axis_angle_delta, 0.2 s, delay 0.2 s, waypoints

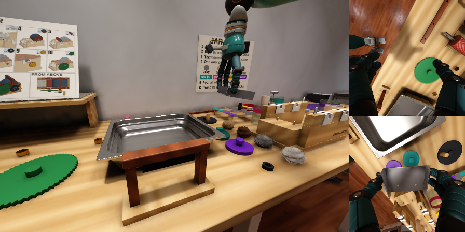R 343 -498 1052, 1 0 -100, 65 -76 1, 93, tips 0 -57 146, 12 53 146, -12 53 146. L 432 95 1025, 6 15 -99, 100 3 6, 114, tips 0 66 146, 12 -65 146, -12 -65 146. Base. Head -46 17. Camera 172 -66 1082, 67 -69 -29, -72 -70 0

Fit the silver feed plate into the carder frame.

right position: 0.1 -0.1 -0.1; rotation: -0.26 0.96 0.06 0.2; gripper: 7.9; thumb: 0.0 3.8 -0.4; index: 0.0 -3.1 -0.2; middle: 0.0 -2.8 -0.2
left position: 0.1 -0.2 0.1; gripper: 11.4; thumb: 0.0 0.0 0.0; index: 0.0 -0.1 0.0; middle: 0.0 -0.1 0.0
base: -1.4 2.8 -9.0
